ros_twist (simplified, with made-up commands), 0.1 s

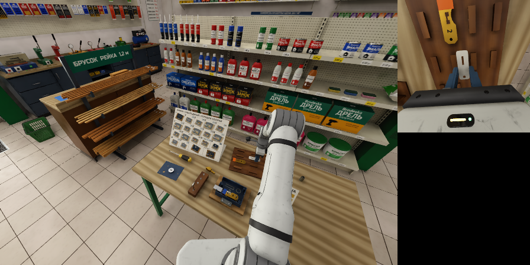R 642 -260 64, 1 0 -100, 92 -38 1, 25. Base. Camera 10 147 824, 77 -2 -64, -3 -100 0

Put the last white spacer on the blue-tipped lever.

twist: {linear: {x: -0.219, y: 0.185, z: 0.040}, angular: {x: -0.01, y: 0.03, z: -0.15}}
gripper: {position: 0.020}
cmd_vel: {linear: {x: 0.000, y: 0.000}, angular: {z: 0.00}}
